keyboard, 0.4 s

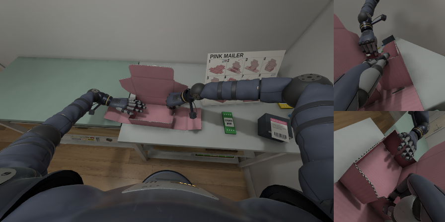R 35 604 399, 2 97 24, -100 0 9, 0, tips 15 42 124, 16 54 125, 6 45 62, -10 43 56, -22 42 51. L -208 644 377, 45 88 -17, -89 46 3, 28, tips 55 -104 74, 26 -140 101, 4 -153 102, -18 -145 97, -37 -125 83. Base. Head 4 58. Camera 1458, 0 85 53, 100 0 0

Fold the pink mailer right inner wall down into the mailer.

L> a1 w2 e1 thumb -1 0 1 little -4 0 -2
